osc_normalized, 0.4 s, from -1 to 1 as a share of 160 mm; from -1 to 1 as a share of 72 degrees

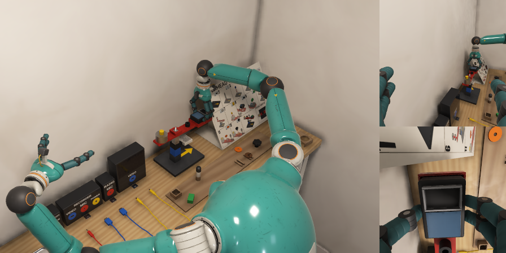R 554 -347 196, -1 7 -100, -100 0 1, 49, tips 0 -33 145, 12 34 146, -12 34 146. L 465 343 472, 50 -87 -7, -87 -49 -12, 126, tips 0 75 145, 12 -74 147, -12 -74 147. Base. Camera -445 738 1297, 55 -56 -62, -70 -71 2

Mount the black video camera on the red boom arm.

[0.000, -0.002, -0.003, 0.000, 0.000, 0.000, 0.05, 0.000, -0.239, 0.075, 0.000, 0.204, 0.044, 0.000, 0.204, 0.044, 0.000, 0.000, 0.000, 0.000, 0.000, 0.000, -1.00, 0.000, 0.000, 0.000, 0.000, 0.000, 0.000, 0.000, 0.000, 0.000, 0.000, 0.000, 0.000]
